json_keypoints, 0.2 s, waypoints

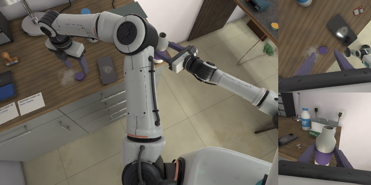R 583 326 89, 47 81 -35, 86 -50 0, 65. L 352 635 84, 0 -1 -100, 0 -100 1, 72. Camera 50 269 765, 38 10 -92, 32 -95 3
{"right": {"points": [526.2, 228.4, 130.5, 545.9, 347.2, 89.0, 619.6, 304.4, 89.1]}, "left": {"points": [351.8, 636.0, 204.0, 351.9, 589.2, 84.3, 351.9, 680.9, 83.7]}}

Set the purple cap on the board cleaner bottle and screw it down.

{"right": {"points": [526.3, 228.7, 130.2, 549.6, 345.4, 88.8, 616.2, 306.7, 88.8]}, "left": {"points": [346.1, 643.7, 200.5, 346.2, 597.5, 80.6, 346.2, 689.2, 80.3]}}
